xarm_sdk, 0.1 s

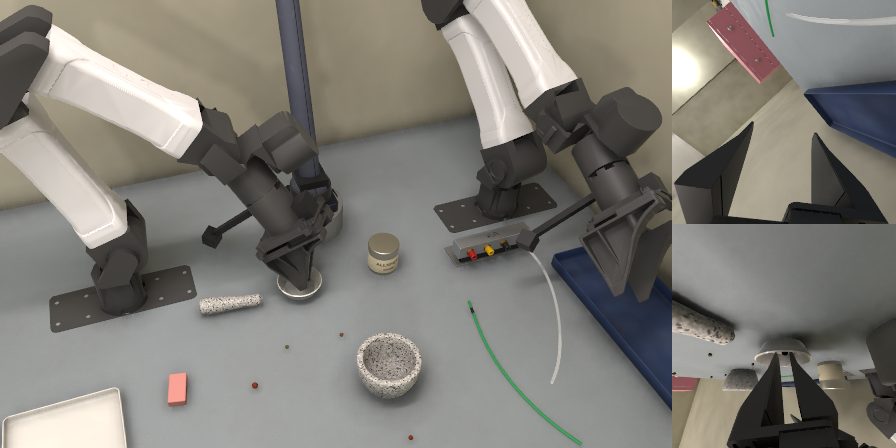R 127 -57 18, 40 47 -79, -84 52 -12, 15. L 356 294 109, 94 -7 -32, -14 79 -59, 75. Camera 749 -229 711, -70 25 -67, 33 94 1
right.set_servo_cartesian([127.0, -56.9, 18.4, -171.6, 37.4, -116.7])
right.set_gripper_position(168)
left.set_servo_cartesian([356.0, 294.4, 109.0, -118.4, 47.8, -116.0])
left.set_gripper_position(850)

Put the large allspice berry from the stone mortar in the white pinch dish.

right.set_servo_cartesian([126.8, -56.9, 18.4, -171.7, 37.4, -116.7])
